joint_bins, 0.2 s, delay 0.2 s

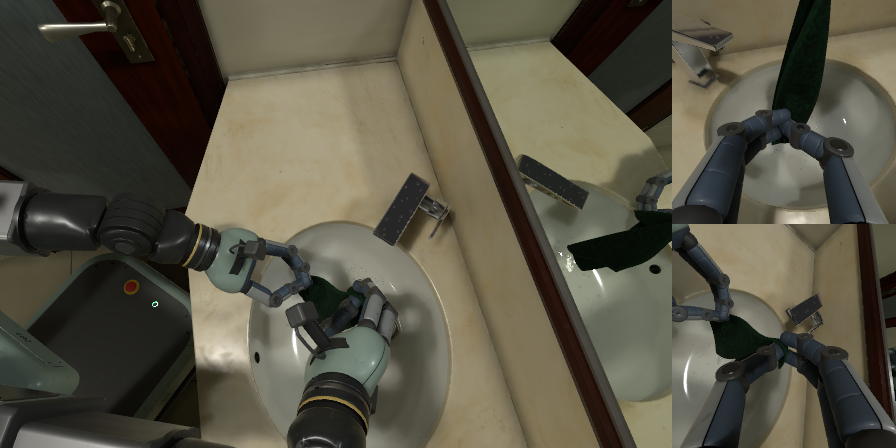R joints 64 100 73 45 -88 -37, 435 -565 1001, 71 17 -69, 68 -45 58, 0, tips 0 -6 146, 12 4 147, -12 4 147. L joints -57 85 133 18 -32 68, 426 -476 890, 30 -76 -58, -93 -37 0, 0, tips 0 3 142, 12 -1 143, -12 -9 146. Torso joints 573. Camera 346 -554 1451, 32 14 -94, 54 -84 6

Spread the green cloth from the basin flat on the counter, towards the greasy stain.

128 128 127 129 129 127 0 128 128 128 128 128 128 128 128 128 128 128 128 128 128 128 0 128 128 128 128 128 128 128 128 128 128
